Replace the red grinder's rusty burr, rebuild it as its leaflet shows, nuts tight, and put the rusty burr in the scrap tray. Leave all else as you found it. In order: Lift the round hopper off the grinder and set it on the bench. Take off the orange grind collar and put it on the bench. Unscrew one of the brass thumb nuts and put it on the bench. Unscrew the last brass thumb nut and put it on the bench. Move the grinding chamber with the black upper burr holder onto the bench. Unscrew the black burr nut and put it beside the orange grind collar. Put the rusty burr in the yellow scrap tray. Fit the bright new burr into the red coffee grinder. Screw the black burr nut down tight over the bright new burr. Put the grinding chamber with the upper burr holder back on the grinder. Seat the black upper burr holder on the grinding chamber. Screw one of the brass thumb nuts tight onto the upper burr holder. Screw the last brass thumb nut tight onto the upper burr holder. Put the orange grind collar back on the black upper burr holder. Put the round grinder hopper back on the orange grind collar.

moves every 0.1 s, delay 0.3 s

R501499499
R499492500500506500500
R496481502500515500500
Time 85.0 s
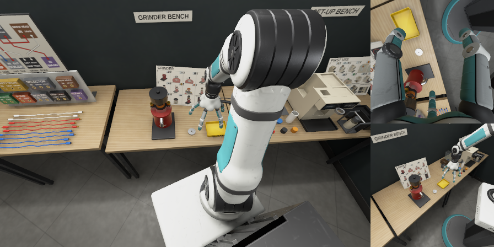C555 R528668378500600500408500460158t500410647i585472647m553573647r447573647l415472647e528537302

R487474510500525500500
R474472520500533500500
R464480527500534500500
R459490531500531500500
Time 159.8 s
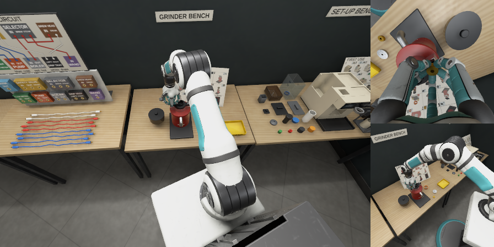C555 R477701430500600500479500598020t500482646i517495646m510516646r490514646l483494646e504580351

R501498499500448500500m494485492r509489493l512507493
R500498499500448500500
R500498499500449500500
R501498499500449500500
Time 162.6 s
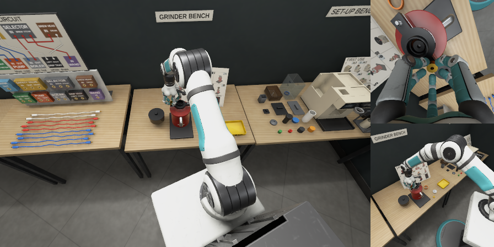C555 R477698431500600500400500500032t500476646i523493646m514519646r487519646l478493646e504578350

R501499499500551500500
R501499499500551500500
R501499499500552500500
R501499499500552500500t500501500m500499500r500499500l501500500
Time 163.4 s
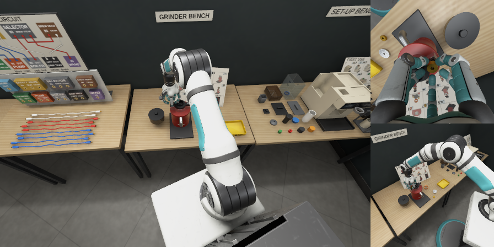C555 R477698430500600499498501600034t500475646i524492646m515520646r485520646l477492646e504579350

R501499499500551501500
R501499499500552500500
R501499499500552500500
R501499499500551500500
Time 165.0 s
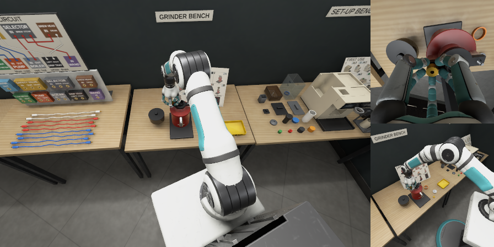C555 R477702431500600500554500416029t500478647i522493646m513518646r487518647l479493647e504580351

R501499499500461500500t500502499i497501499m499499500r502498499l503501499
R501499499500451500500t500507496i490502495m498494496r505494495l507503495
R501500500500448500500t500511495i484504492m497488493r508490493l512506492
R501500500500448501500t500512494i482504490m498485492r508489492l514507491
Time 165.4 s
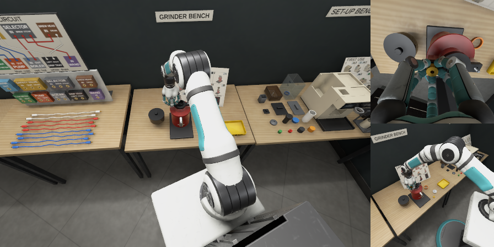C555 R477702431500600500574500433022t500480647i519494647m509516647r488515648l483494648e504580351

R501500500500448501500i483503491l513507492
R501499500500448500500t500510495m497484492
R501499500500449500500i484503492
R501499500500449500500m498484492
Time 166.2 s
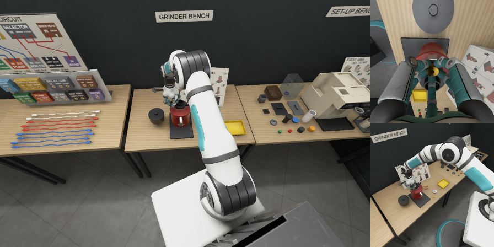C555 R477701431501600500569499572019t500482646i518495647m508516646r490513645l484494646e503580351

R500499499500449500500
R500499499500449500500
R500499499500448500500
R500499499500448500500i484504491m498483491r505490494l510508493
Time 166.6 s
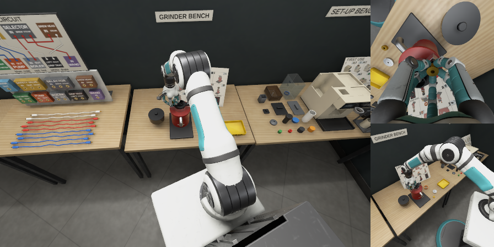C555 R477702431500600500498500600019t500482646i517494647m510515646r491514645l484495646e503580351

R500499498500448501500
R500499498500449501500
R500499498500449500500
R501499498500448500500
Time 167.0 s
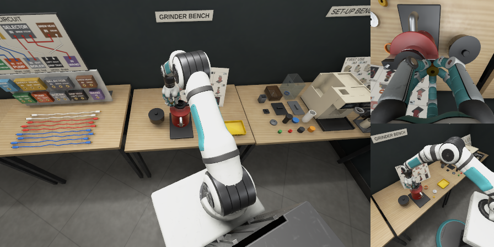C555 R477702431500600500428500570019t500482646i518494647m510515646r491514645l484495646e503580351

R501499498500448500500
R501499498500449500500
R501499498500449500500
R501499498500448500500i483505490r504490495l511506493
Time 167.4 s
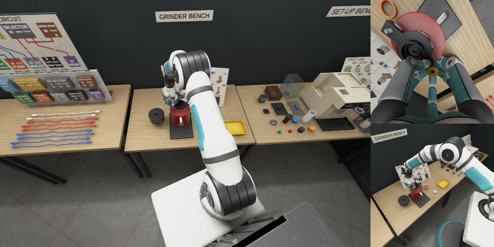C555 R477701431500600500400500499019t500482646i518494647m510515646r491514645l484495646e504580351

R502499498500448500500
R502497498500449500500
R502496499500454500500
R502497499500472500500i483506490r503490495l511505494
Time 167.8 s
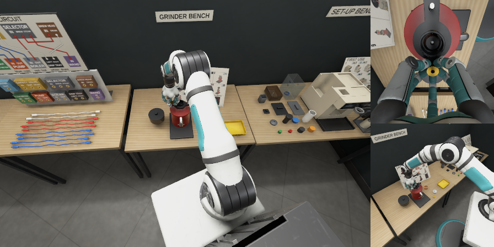C555 R477701431500600500429500429019t500482646i518494647m510515646r491514645l484495646e503580351

hold
hold
R501496499
R500486496500505500500
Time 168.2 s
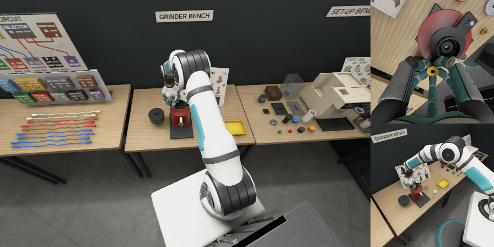C555 R477701431500600500475500403019t500482646i518494647m510515646r491514645l484495646e504580351

R496477490500510500500
R485482475500518500500
R474493460500526500500t501511494r502491496l510505494
R469505452500531500500
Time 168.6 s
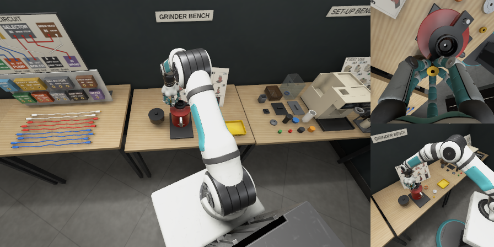C555 R476697429500600500470500404019t500482646i518494647m510515646r491514645l484495646e504578350

R469514452500533500500
R472524456499535500500
R475531461499536501500
R479540466500536501500
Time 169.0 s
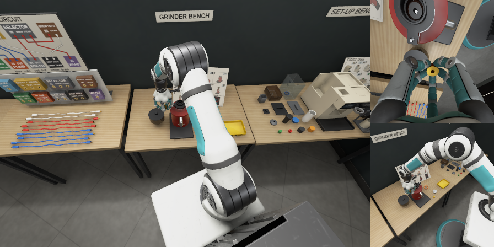C555 R465696413501600501436501423019t500482646i518494647m510515646r491514645l484495646e499569342

R483547472500535500500
R488552478500533500500
R491554485500531501500
R495556490500529501500
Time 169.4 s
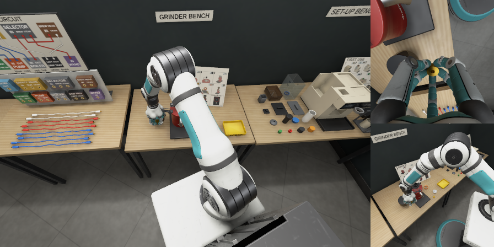C555 R454712397501600500406501467019t500482646i518494647m510515646r491514645l484495646e491571339

R498555493500526501500t501511494i482507489r501491496
R499548496500519501500
R500538498501511500500
R501525499501505500500
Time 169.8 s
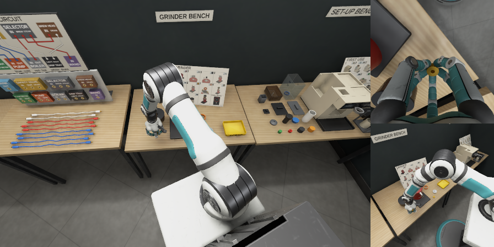C555 R450736391501600499401501512019t500482646i518494647m510515646r491514645l484495646e483586344

R502515499t501508496i486505492m496489494r501493498l507503496
R502506500t500503499i495502498m499496498r500498499l503501499
R501502500t500499500i501500500m501500500r500500499l499500500
Rr500500499
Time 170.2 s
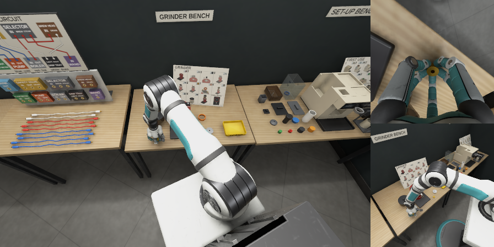C555 R450751390501600500404501527019t500482646i518494647m510515646r491514645l484495646e479600348

R501500499t500499500i501500500m501500500r499500500
Ri501500500m501500500r499501500l499500500
Rt500497500i503499500m503502500r498502500l497500500
Rt500492500i507498500m506505500r495506500l493498500
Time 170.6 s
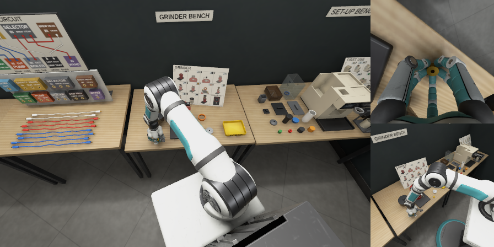C555 R450753391500600500404500527023t500480647i519494647m510517646r490515645l483494646e479602348

Rt500491500i508497500m506506500l493498500
Rt500492500i508497500m504504500r497504501
R501498499t500494500i506498500
R501490500m501501501r499501501
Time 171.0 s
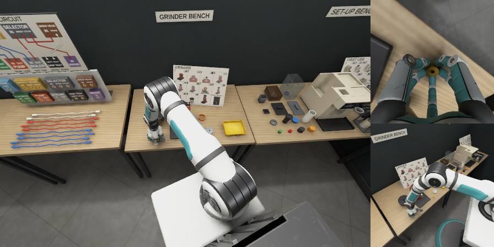C555 R450753391500600500404500527031t500476646i523493646m514519646r487519645l479493646e479602348

R501482500t500499500i501500500m500501500r500499500
R501479500t500506499i493502498m496495498r504495498l506502498
R501483499t500501500i500500501m499499500r500501500l499500500
R501490500t500502501i498501501
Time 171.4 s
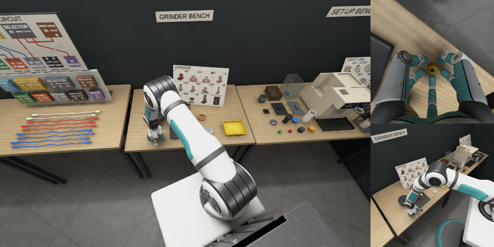C555 R450750390500600500404500527041t500469646i529490646m517523647r485522646l475492646e479601348

R501496500t500502499i497501499m498498499r501498499l502501499
Rt500500501i499500500m501501501r499501501l498499501
Rt500501500i499500500
Rr498502501
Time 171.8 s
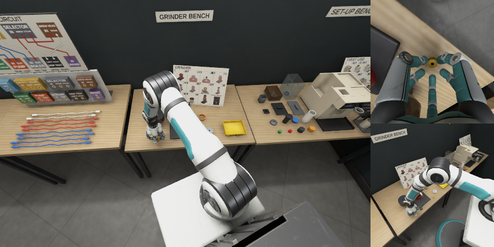C555 R450745391500600500404500527037t500472647i527491647m515521646r485521646l475492646e480595347

hold
hold
R501500500
hold
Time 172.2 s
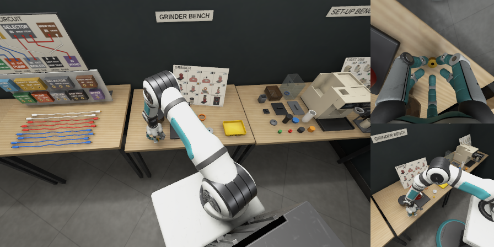C555 R450745390500600500404500527038t500473646i525492646m516522647r485521647l474492647e480595346

hold
hold
Rt500497501i505499502m502503501r498503501l496499502
Rt500482506i520494505m511515505r489515505l477493506
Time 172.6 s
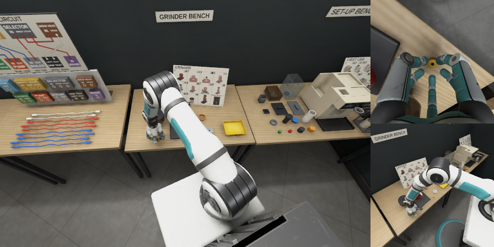C555 R450745390500600500404500527038t500473646i525492646m516522647r484522647l474491647e480595347

Rt500463506i558481500m522530505r482526505l452484503
Rt500451501i576475485m526536502r471540501l433478490
Rt500459496i562479479m522530497r474535496l443482483
Rt500474494i534489481m517523494r482525494l465489484
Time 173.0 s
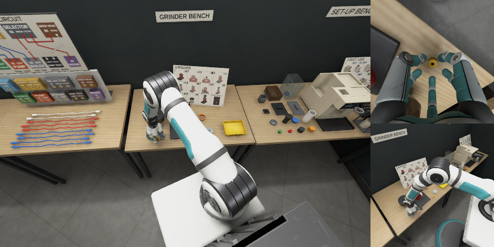C555 R450745390500600500404500527060t500462651i538488650m522530651r478530650l461487651e480595347

Rt500488496i514496489m511515495r491513495l484495490
Rt500494498l490496492
Ri503499497l493498494
Rr499501500
